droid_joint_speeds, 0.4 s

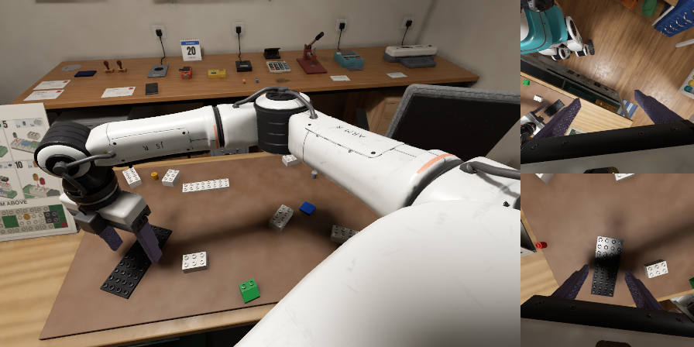R joints 80 16 -86 79 -100 90 123, 503 -48 908, 0 0 -100, -86 -51 0, 87. L joints 2 132 25 95 137 -106 21, 332 376 1275, 0 0 -100, 0 100 0, 128. Torso joints 398. Base. Head -43 43. Camera 131 -56 1372, 54 -50 -68, -68 -73 0

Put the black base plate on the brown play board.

[-0.07, -0.04, -0.04, -0.08, -0.05, -0.08, -0.03, 0.36, 0.00, 0.00, 0.00, 0.00, 0.00, 0.00, 0.00, 0.00, 0.000, 0.000, 0.000, 0.000, 0.00, 0.00]
